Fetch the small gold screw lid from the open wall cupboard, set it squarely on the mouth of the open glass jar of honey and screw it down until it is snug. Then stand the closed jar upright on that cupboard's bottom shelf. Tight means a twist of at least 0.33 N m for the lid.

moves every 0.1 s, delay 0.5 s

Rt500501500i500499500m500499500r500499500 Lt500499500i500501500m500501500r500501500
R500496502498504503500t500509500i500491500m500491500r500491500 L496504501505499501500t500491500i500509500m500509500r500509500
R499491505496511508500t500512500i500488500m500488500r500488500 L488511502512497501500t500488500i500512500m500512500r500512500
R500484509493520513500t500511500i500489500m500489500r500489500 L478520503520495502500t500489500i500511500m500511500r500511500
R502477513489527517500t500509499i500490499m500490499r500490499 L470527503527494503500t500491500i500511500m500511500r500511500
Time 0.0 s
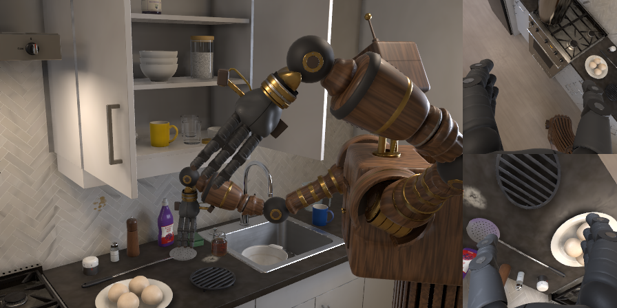C514 R464681659500600500485500401126t500425645i523574647m500574647r477574647e545650648 L493550443432573509506493600126t500576645i523426647m500426647r477426647e605552445

R505471514487532519500t500507499i500489499m500489499r500489499 L465532504532493503500t500493500i500511500m500511500r500511500
R507467514486534519500t500506500i500489500m500489500r500489500 L464534505533493503500t500494500i500511500m500511500r500511500
R510464514486534518500t500506500i500488500m500488500r500488500 L464534506533493503500t500494500i500511500m500511500r500511500
R513462514485534517500t500507500i500487500m500487500r500487500 L464533506533492502500t500493500i500511500m500511500r500511500
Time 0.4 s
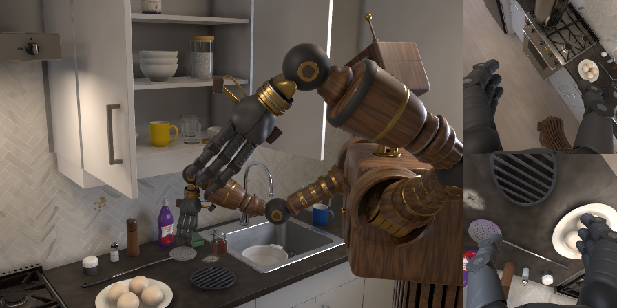C514 R464678661492600496474494403113t500433646i523564647m500564647r477564647e546652649 L489553444431571516503481598114t500567645i523436647m500436647r477436647e604554443

R513463513485532516500t500508500i500488500m500488500r500488500 L465531506532493502500t500492499i500504500m500504500r500504500
R513465513485530515500t500509500i500495500m500495500r500495500 L467529506529494502500t500491499i500504500m500504500r500504500
R513467512486528514500t500510500i500496500m500496500r500496500 L468527507527494502500t500491500i500504500m500504500r500504500
R513469512487526513500t500510500 L470527505527493501500t500497500i500500499m500500499r500500499
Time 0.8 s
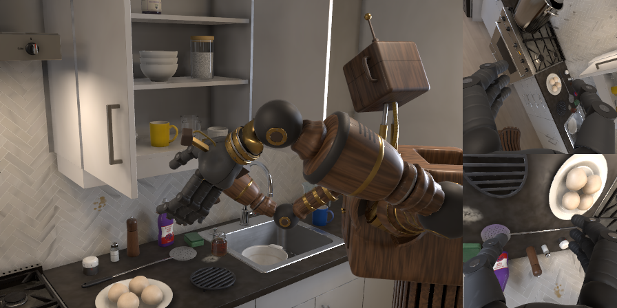C514 R465665667461591490439465429093t500441645i523552647m500552647r477552647e556660660 L474567447426554539495438578094t500559646i523448647m500448647r477448647e595570435

R513469512487526513500t500502500i500499500m500499500r500499500 L471527504527493501500t500493500i500506499m500506499r500506499
R514467512485527514500t500509499i500493499m500493499r500493499 L469529505529493502500t500497500i500502500m500502500r500502500
R515463514483530516500t500504499i500499500m500499500r500499500 L464532508534491502500t500496499
R516460518482532517500 L463536509537490501500t500499499i500501500m500501500r500501500
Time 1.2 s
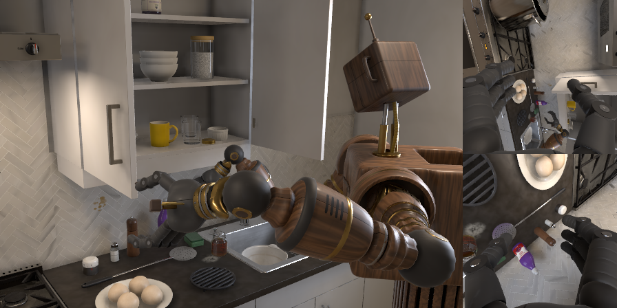C514 R471647673434575497427435478073t500450645i523540647m500540647r477540647e567666672 L457581450419528552491407536077t500550645i523456647m500456647r477456647e584595432

R517459520481532519500t500502500 L465536510538489501500t500487499i500507500m500507500r500507500
R518459522480532520500 L470534509538487501500t500498500i500499500m500499500r500499500
R517459524479532520500i500501500m500501500r500501500 L478533509537486501500i500498500m500498500r500498500
R516460526479531520500 L485532509536485501500
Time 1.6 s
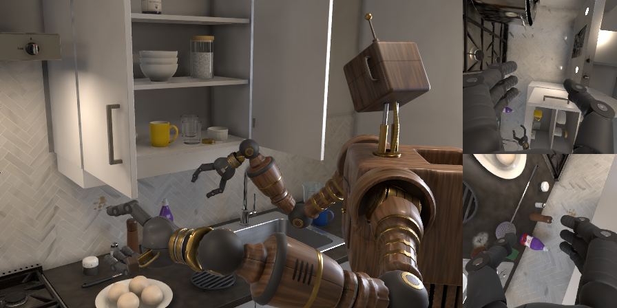C514 R476634678423563509439422516063t500456645i523537646m500537646r477537646e571666676 L445592452414506551491400497069t500546645i523459646m500459646r477459646e577612434

R515461528479531520500 L490532508536484501500i500498500m500498500r500498500
R514462530479531521500 L494529507535484502500
R512464531479529521500 L498528505533484502500
R510469528482526518500 L500523504529486502500
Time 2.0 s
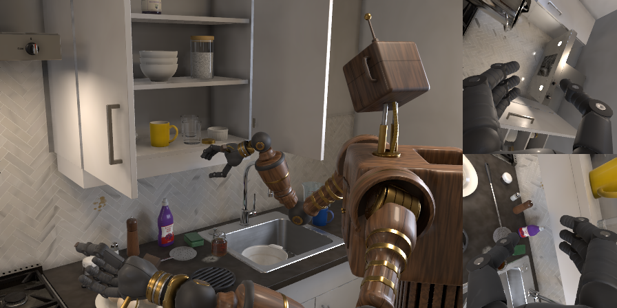C514 R483616687417546533481422560061t500459645i523538647m500538647r477538647e572665680 L431607455407480531498418443061t500540645i523461647m500461647r477461647e568636444

R508476522486520514500 L501517504523489501500
R505485513491513509500 L501510502515493501500
R503493505
R501498500500501501500 L501501500501499500500
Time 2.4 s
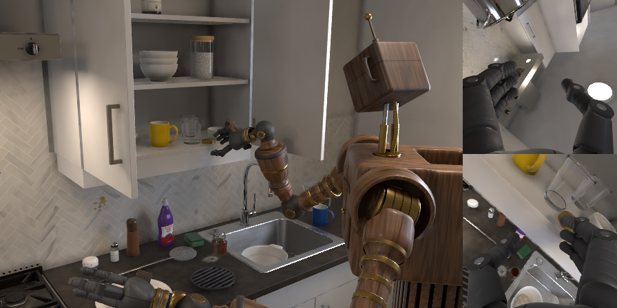C514 R490597702427535559540452578061t500459645i523538646m500538646r477538646e563656680 L426622458405471491520465409066t500542645i523459646m500459646r477459646e565658460

hold
L501499500
R498501504499500500500
R492502510498500498500
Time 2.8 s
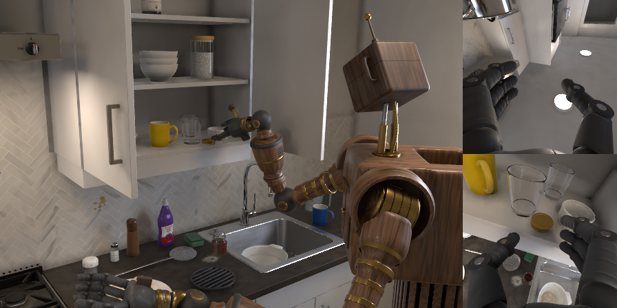C514 R492590709435535568561471574061t500459645i523538646m500538646r477538646e558651679 L427627459407474474530487406066t500542645i523459646m500459646r477459646e564664468

R486503517497500497500
R480506523495500496500
R479508525495500495500
R483509521495500495500
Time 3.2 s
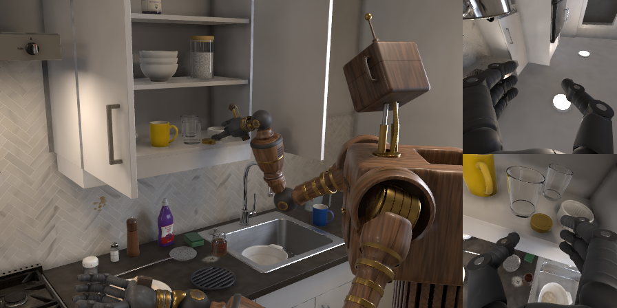C514 R492590709435535568561471574061t500459645i523538646m500538646r477538646e558650680 L427627459407474473531487406066t500542645i523459646m500459646r477459646e564664468

R488509515496500497500
R492508509
R495507505
R496507504
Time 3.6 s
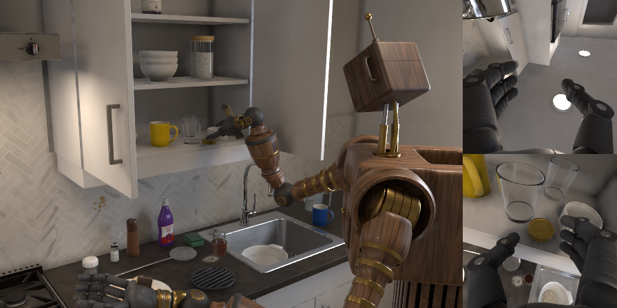C514 R485592717437542566560472575061t500459645i523538646m500538646r477538646e557647683 L427627459407474473531487406066t500542645i523459646m500459646r477459646e564664468

R497506504
hold
R500502501
R500502501500500499500
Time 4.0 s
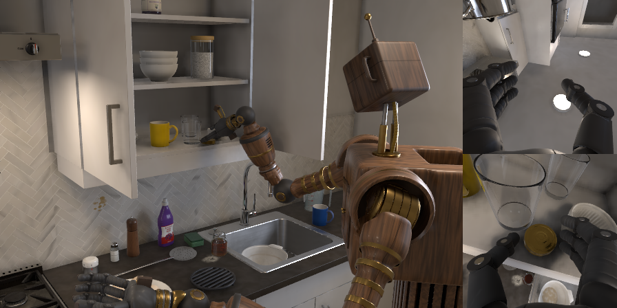C514 R480596723439547564559473576061t500459645i523538646m500538646r477538646e557644686 L427627459407474473531487406066t500542645i523459646m500459646r477459646e564664468

Rt500505500i500495500m500495500r500495500
hold
Ri500495500m500495500r500495500
Rt500505500i500495500m500495500r500495500
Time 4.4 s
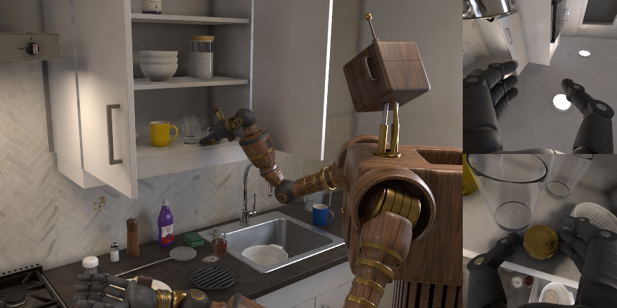C514 R479598724439547564559473576061t500460645i523538646m500538646r477538646e558645686 L427627458407474473531487406066t500542645i523459646m500459646r477459646e564664468

Rt500505500
Rt500511498i500495499m500495499r500495499
Rt500523494i500490498m500490498r500488498
Rt500527491i500488497m500488497r500485496
R501497499t500519494i500492498m500492498r500484497
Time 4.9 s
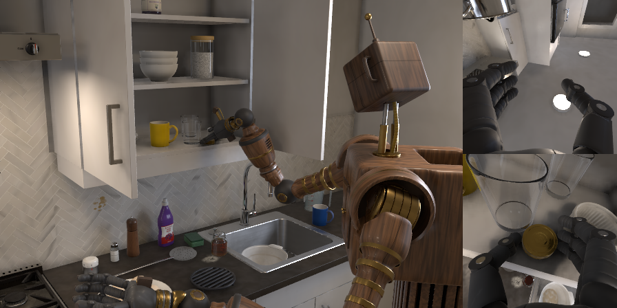C514 R479598724439547564559473576054t500463645i523534647m500534647r477534647e558645686 L427627458407474473531487406066t500542645i523459646m500459646r477459646e564664468

R503491497t500513497i500495499m500495499r500482497
R506487494t500505500i500501501m500501501r500483498
R508487491t500501501i500504502m500504502r500485499
R508489492t500500501i500505502m500505502r500486499
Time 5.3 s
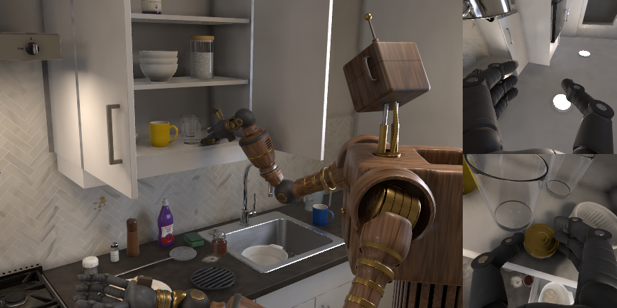C514 R479599724439547564559473576035t500471644i523524645m500524645r477537647e558645686 L427627459407474473531487406066t500542645i523459646m500459646r477459646e564664468

R505494496t500501500i500505501m500505501r500488499
Rt500501500r500490499
Rt500501500i500503501m500503501
Rr500492499
